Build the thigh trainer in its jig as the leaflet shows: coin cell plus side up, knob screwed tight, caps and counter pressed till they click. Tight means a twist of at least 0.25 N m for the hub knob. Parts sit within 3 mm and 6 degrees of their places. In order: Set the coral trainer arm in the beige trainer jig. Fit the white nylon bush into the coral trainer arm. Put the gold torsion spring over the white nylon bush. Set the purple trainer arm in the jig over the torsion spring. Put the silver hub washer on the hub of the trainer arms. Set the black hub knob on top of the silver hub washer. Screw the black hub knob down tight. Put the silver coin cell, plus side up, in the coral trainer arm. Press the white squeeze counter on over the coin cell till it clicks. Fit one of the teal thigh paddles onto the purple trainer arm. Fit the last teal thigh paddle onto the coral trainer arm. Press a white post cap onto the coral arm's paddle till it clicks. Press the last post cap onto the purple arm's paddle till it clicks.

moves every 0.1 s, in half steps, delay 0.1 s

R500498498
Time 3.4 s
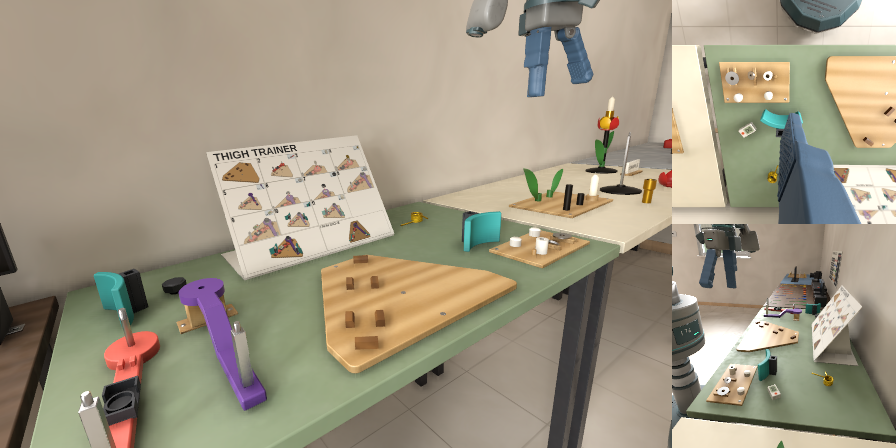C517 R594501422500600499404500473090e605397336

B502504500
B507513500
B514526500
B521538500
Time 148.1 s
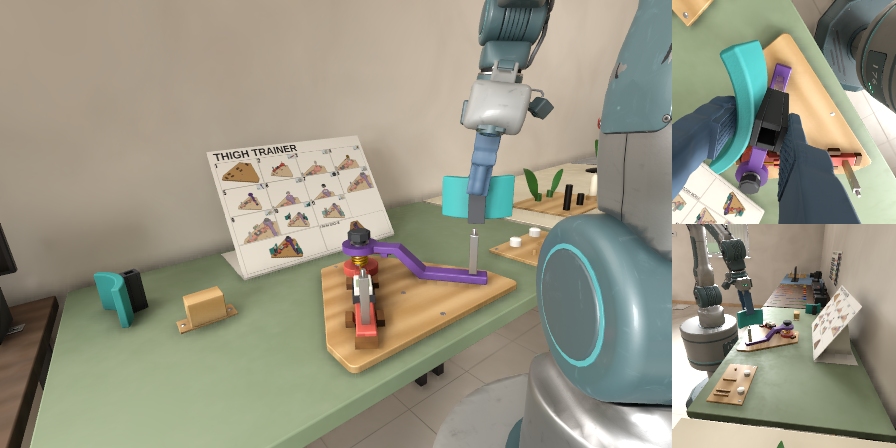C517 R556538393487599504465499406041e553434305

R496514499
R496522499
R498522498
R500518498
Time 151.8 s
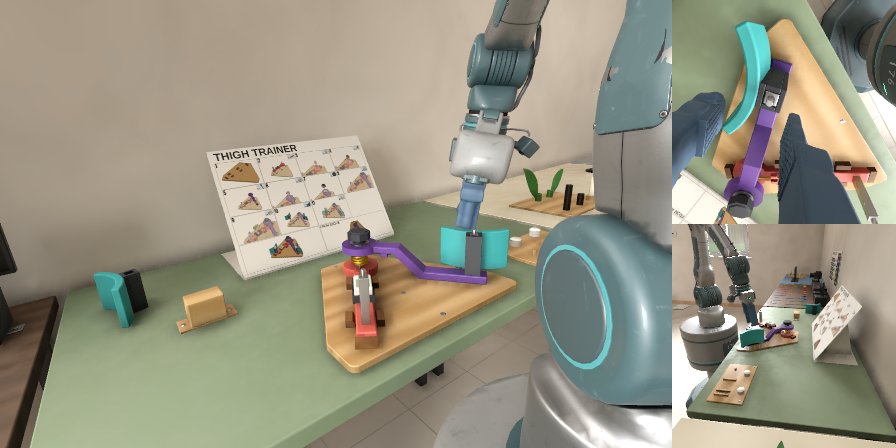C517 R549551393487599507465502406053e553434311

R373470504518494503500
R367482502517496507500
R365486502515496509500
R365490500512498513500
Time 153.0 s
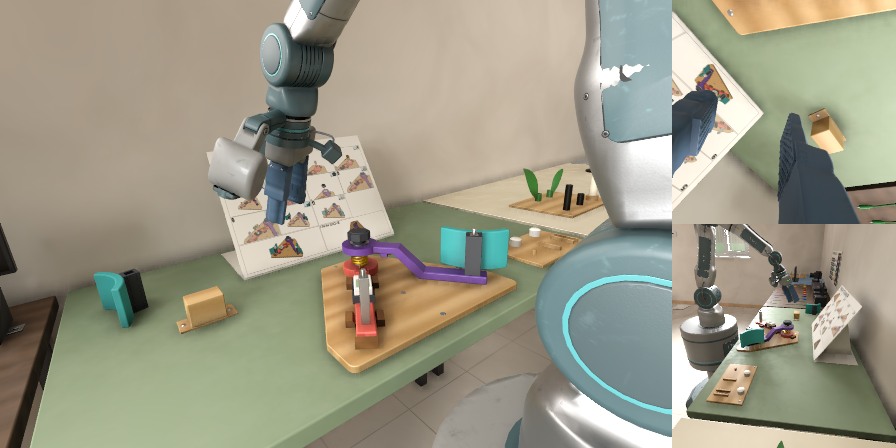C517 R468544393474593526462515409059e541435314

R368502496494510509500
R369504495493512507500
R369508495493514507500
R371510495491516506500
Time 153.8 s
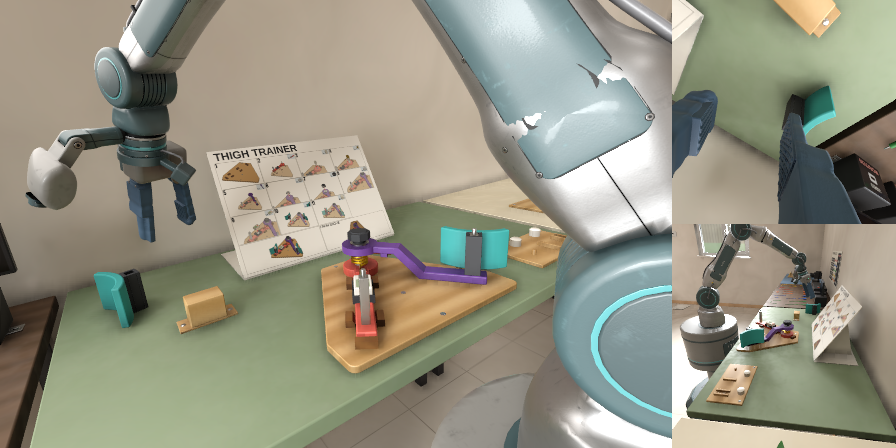C517 R413547392475594521442503419059e507449330

R395546496490518498500
R431552497494512499500
R468550498498506500500
R494530499
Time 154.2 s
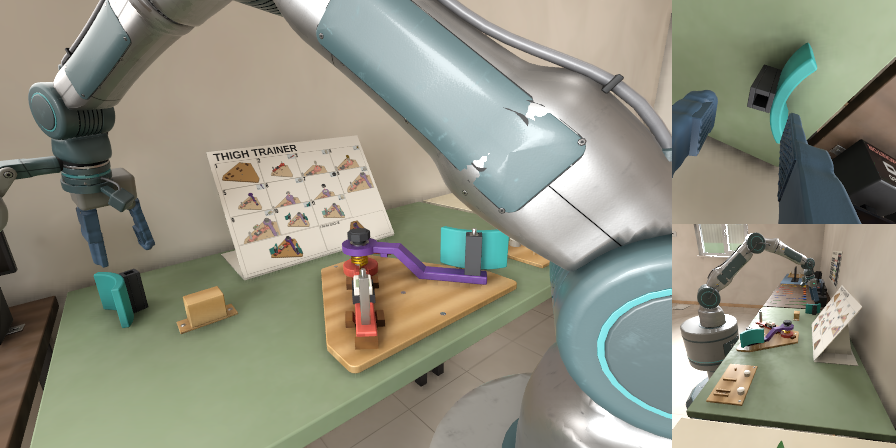C517 R394558391480596518433501426059e488465336

R500510498
hold
hold
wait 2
R504496501
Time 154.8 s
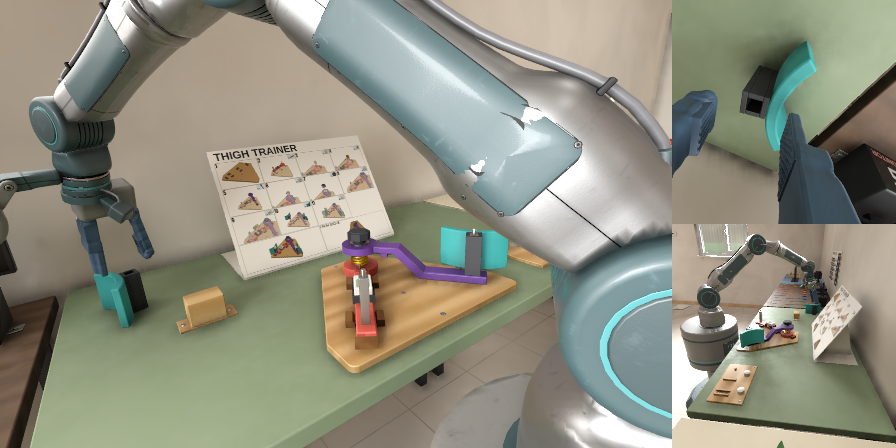C517 R394561391480596519433500426059e486467336

R506496501
hold
hold
hold
R500518498500500500493
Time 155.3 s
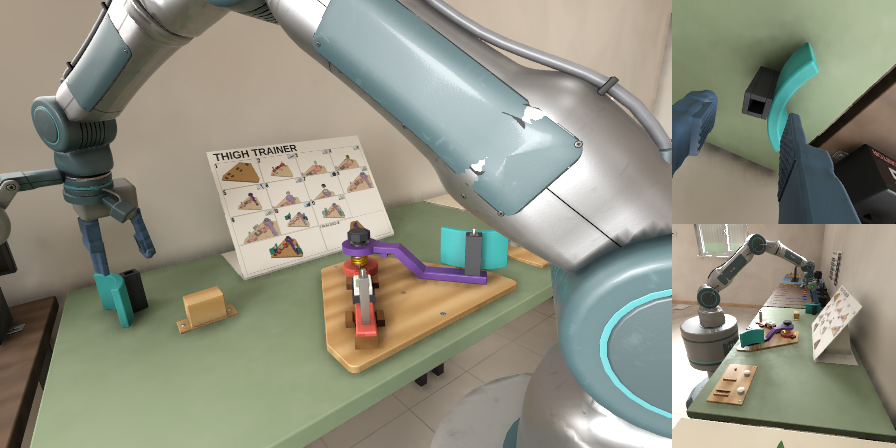C517 R394560391480596519433500426059e487466336

R498538498
R500544498
R502532498
R504516501500500502500
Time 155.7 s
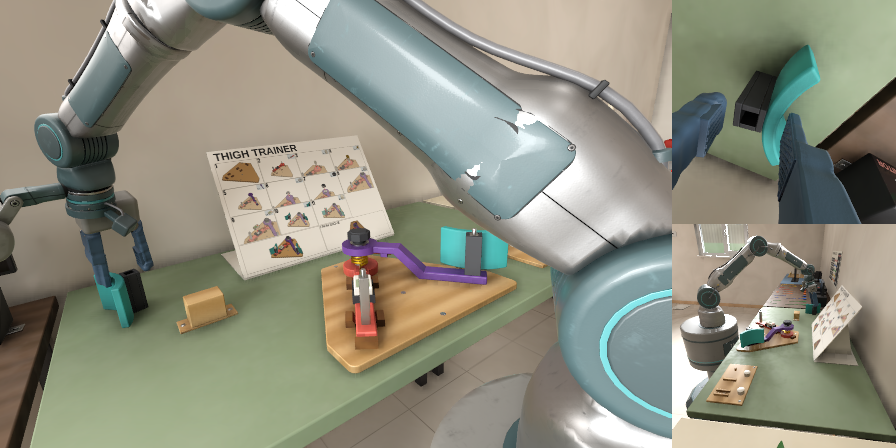C517 R394567391480596519433500426052e485469337

R506504501
hold
hold
hold
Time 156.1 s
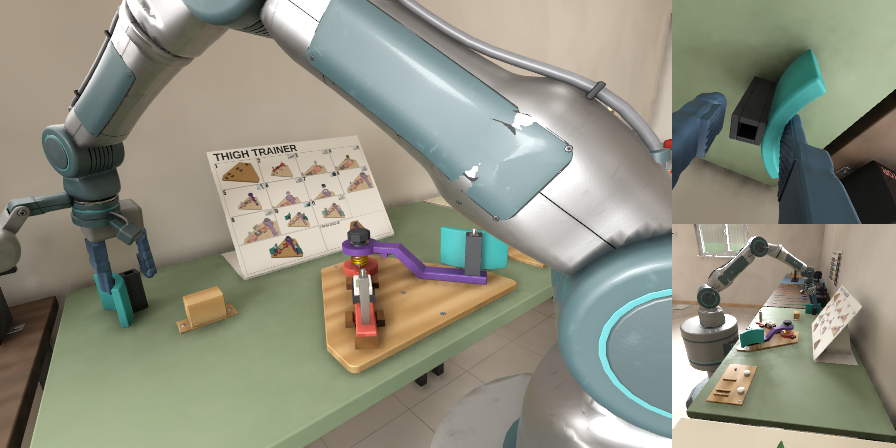C517 R394570391479596518433500426052e485469338

R502496500500500500460
R502496500500500500460
R502496498500500500460
R502498498500500500460
R502498498500500500490
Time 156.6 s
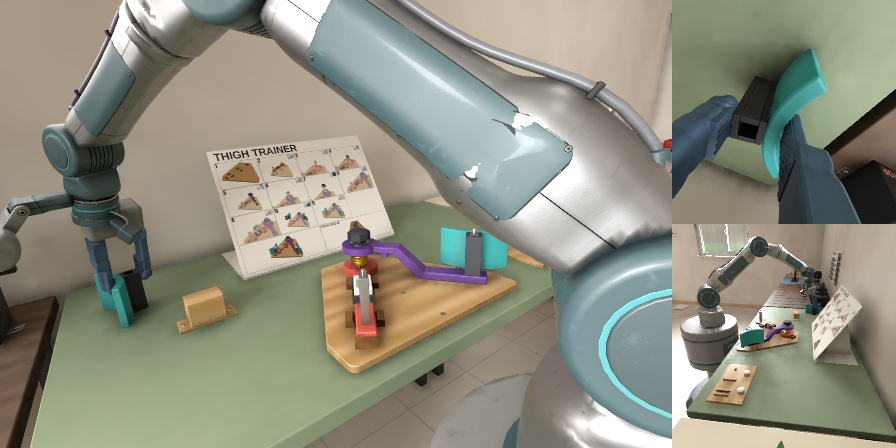C517 R394569391480596518433500426043e485469338

R502498498500500500490
R502498498500500500490
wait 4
R504468499
R509436496
R528408491500506500500
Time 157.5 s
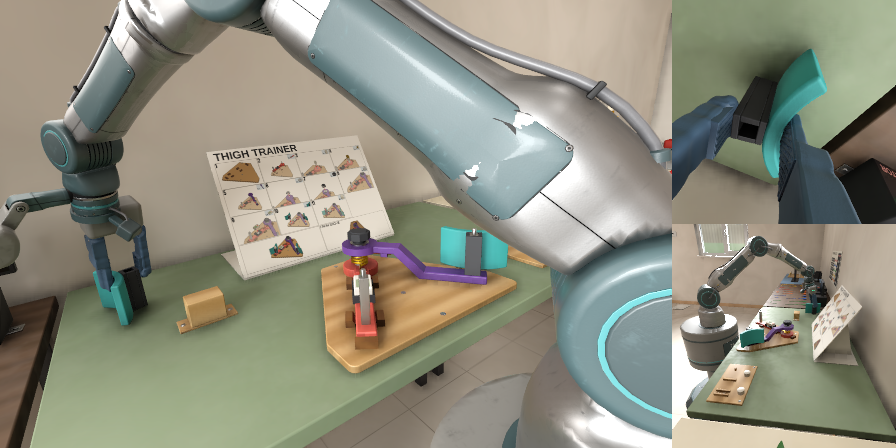C517 R395566391480596518433500426042e485469338

R554402484500510500500
R578410479500514500500
R593426471500518500500
R604444469498522498500
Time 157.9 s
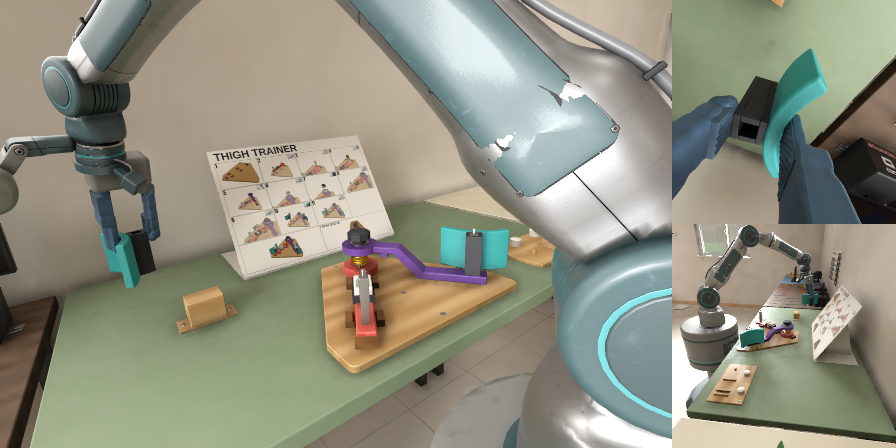C517 R407548388480596520427499431042e496457332

R611454467498522498500
R612464467498524498500
R615472466498524498500
R617478466498526498500
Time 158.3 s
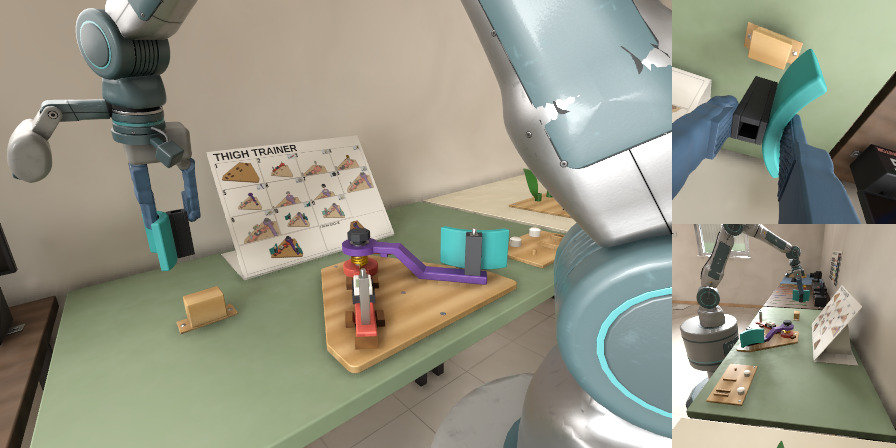C517 R429539382484596522417499444042e514444323

R619480466500526500500
R619484466500526498500
R619488464498528498500
R617492464498530498500
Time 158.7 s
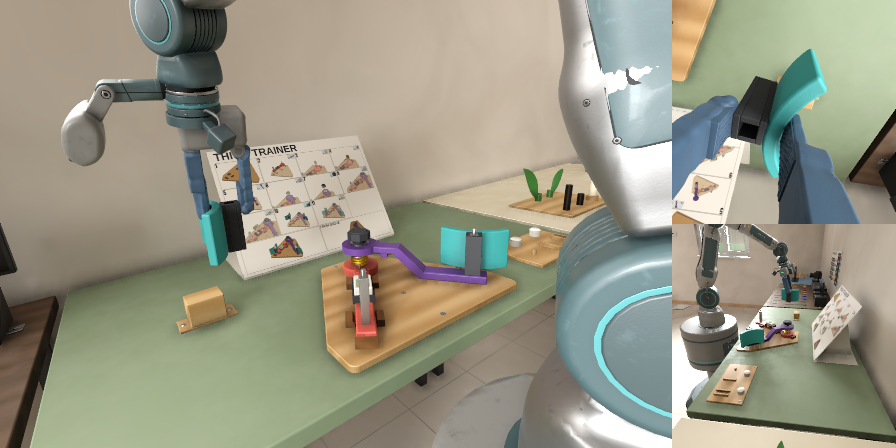C517 R453536375488596525408499461042e533437314

R619492464500530498500
R619494464500532498500
R619496466500534500500
R614498467500534500500
